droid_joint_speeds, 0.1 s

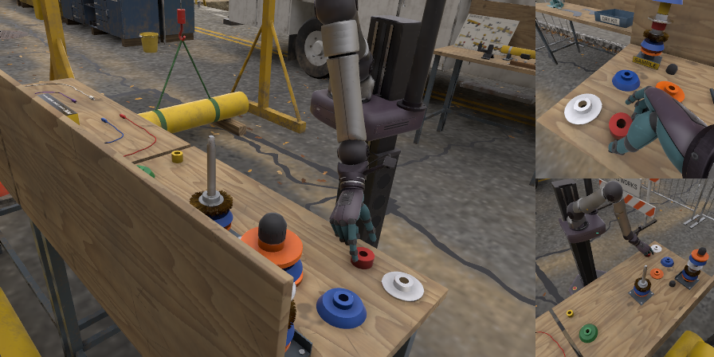R joints -32 57 19 114 7 -36 19, 356 419 47, -17 47 -87, 94 33 0, 58, tips 15 -3 124, 15 96 126, 6 43 74, -10 40 66, -21 39 60. Torso joints 804. Base. Camera 1011 939 653, -50 -72 -48, -84 54 6

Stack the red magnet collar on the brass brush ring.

[0.00, 0.00, 0.00, 0.00, 0.00, 0.00, 0.00, 0.40, 0.000, 0.000, 0.000, 0.000, 0.000, 0.000, 0.000, 0.000, 0.000, 0.000, 0.000, 0.000, 0.000, 0.000, 0.000, 0.000, 0.000, 0.000, 0.00]
